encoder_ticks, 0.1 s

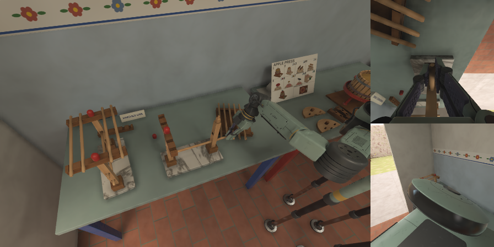R joints -89 106 94 118 102 82 80, 638 308 854, 16 39 -91, -93 37 0, 11. Torso joints 621. Base. Camera 396 844 1590, 48 -43 -76, -66 -75 0
1037,3256,3117,3392,3213,2985,2960,11,621,0,0,2048

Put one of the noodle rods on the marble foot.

1037,3254,3122,3367,3219,2976,2983,0,621,0,0,2048
